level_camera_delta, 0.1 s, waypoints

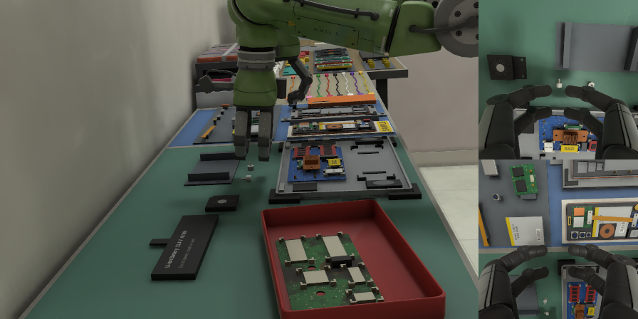R 63 249 1197, 0 100 0, 99 0 -12, 28, tips 19 -22 131, 18 22 131, -18 22 131, -18 -22 130. L 0 284 940, -10 100 1, 10 0 99, 17, tips 18 16 130, 18 -17 130, -18 -16 130, -18 16 130. Base. Camera 324, -2 29 96, 100 8 0

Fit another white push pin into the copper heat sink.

R500500500500499500499t500500500i500500500m500500500r500500500 L489498502504500534501t500500500i500500500m500500500r500500500 B500500500
